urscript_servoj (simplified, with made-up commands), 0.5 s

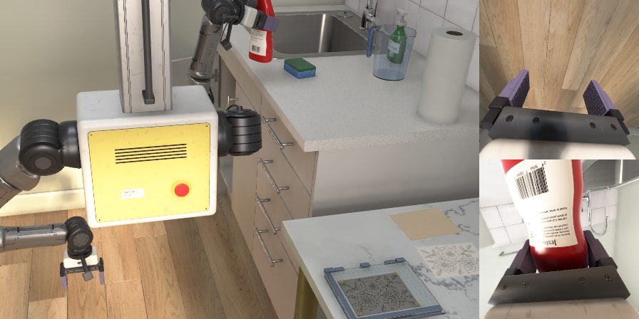R joints 71 -9 7 124 -82 -103 -17, 404 -393 915, 29 -90 -33, 95 31 0, 76. L joints 12 48 -77 123 22 -79 76, 189 191 215, 0 0 -100, 0 100 0, 94. Torso joints 55. Base. Camera -1234 107 1408, 84 -23 -49, -24 -97 4
right: servoj([1.2410, -0.1551, 0.1207, 2.1583, -1.4241, -1.7923, -0.2943])
right: rq_move(50)
left: servoj([0.2151, 0.8370, -1.3503, 2.1504, 0.3833, -1.3743, 1.3350])
left: rq_move(0)
set_torso([0.055])
set_base([0.000, 0.000, 0.0000])

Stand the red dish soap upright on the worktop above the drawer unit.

right: servoj([1.2599, -0.0016, 0.2706, 2.2774, -1.5850, -1.6474, -0.3913])
right: rq_move(60)
set_base([0.000, 0.000, -0.0001])
